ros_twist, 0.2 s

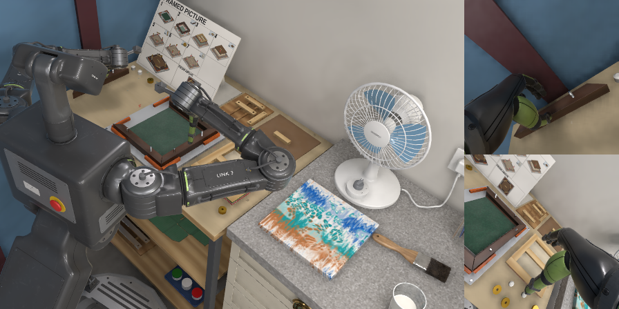R 412 -137 201, 0 0 -100, 100 0 0, 96, tips 15 -12 123, 21 106 124, 4 106 125, -13 107 122, -28 104 102. L 587 444 57, 7 31 -95, -21 -92 -32, 37, tips 15 -21 124, 24 -73 125, 6 -73 126, -10 -40 66, -21 -39 60. Base. Camera -531 -720 1191, 64 32 -70, 52 -85 8

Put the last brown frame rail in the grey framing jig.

right_twist: {linear: {x: 0.000, y: 0.000, z: 0.000}, angular: {x: 0.00, y: 0.00, z: 0.00}}
right_gripper: {position: 0.096}
right_thumb: {thumb_x: 0.000, thumb_y: 0.000, thumb_z: 0.000}
right_index: {index_x: 0.000, index_y: 0.000, index_z: 0.000}
right_middle: {middle_x: 0.000, middle_y: 0.000, middle_z: 0.000}
right_ring: {ring_x: 0.000, ring_y: 0.000, ring_z: 0.000}
right_little: {little_x: 0.000, little_y: 0.000, little_z: 0.000}
left_twist: {linear: {x: 0.002, y: -0.003, z: -0.071}, angular: {x: -0.04, y: 0.02, z: 0.01}}
left_gripper: {position: 0.037}
left_thumb: {thumb_x: 0.000, thumb_y: 0.000, thumb_z: 0.000}
left_index: {index_x: 0.000, index_y: 0.000, index_z: 0.000}
left_middle: {middle_x: 0.000, middle_y: 0.000, middle_z: 0.000}
left_ring: {ring_x: 0.000, ring_y: 0.000, ring_z: 0.000}
left_little: {little_x: 0.000, little_y: 0.000, little_z: 0.000}
cmd_vel: {linear: {x: 0.000, y: 0.000}, angular: {z: 0.00}}
